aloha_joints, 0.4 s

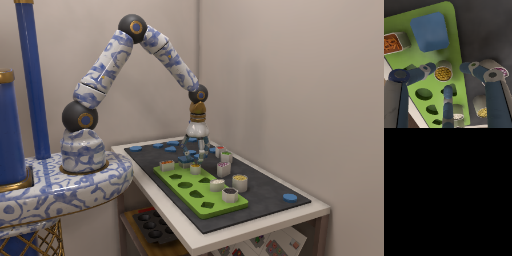R joints -9 29 -13 113 11 40 31, 481 -12 86, -1 0 -100, 75 -66 -1, 49, tips 0 -32 147, 28 16 147, -28 16 147. Torso joints 581. Base. Camera -84 -1091 542, 43 86 -27, 89 -45 0
[-0.162, 0.515, -0.235, 1.968, 0.189, 0.690, 0.533, 0.34, 0.000, -0.032, 0.147, 0.028, 0.016, 0.147, -0.028, 0.016, 0.147, 0.581, 0.000, 0.000, 0.000]

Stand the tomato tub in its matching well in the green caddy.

[-0.225, 0.694, -0.191, 1.616, 0.169, 0.858, 0.568, 0.36, 0.000, -0.033, 0.147, 0.028, 0.016, 0.147, -0.029, 0.017, 0.147, 0.581, 0.000, 0.000, 0.000]
